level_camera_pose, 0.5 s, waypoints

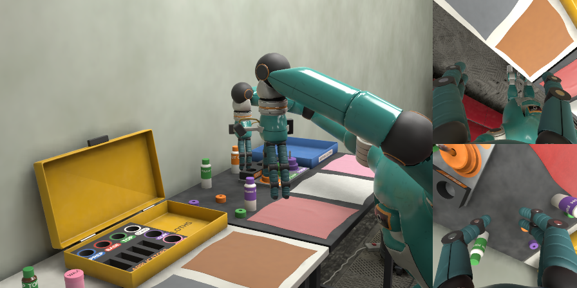R 77 488 1674, 0 100 0, 9 0 -100, 48, tips 0 -33 145, 12 32 146, -12 32 146. L 111 350 1061, 0 100 0, -9 0 100, 126, tips 0 75 145, 12 -74 147, -12 -74 147. Base. Camera 597, -1 24 97, 100 3 0
R519622669500600500509500400048t500500500i500500500m500500500 L528588515500600500491500600126t500500500i500500500m500500500 B500500500

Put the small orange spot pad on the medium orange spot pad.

R502627652500600500509500400048
